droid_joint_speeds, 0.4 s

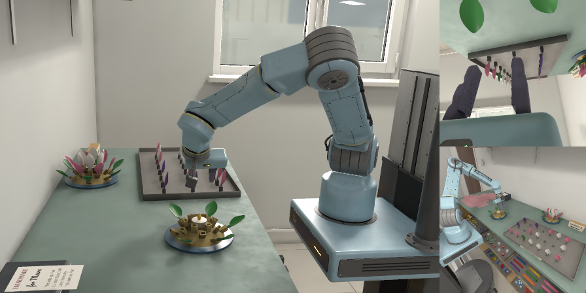R joints -58 49 -70 120 15 47 52, 480 -18 129, 0 -48 -88, 100 3 -2, 41. Torso joints 472. Base. Camera 581 1034 508, -15 -95 -27, -99 14 4

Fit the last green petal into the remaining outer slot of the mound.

[0.61, -0.59, 0.12, 0.48, 0.91, -0.81, 0.01, 0.43, 0.000, 0.000, 0.000, 0.000]
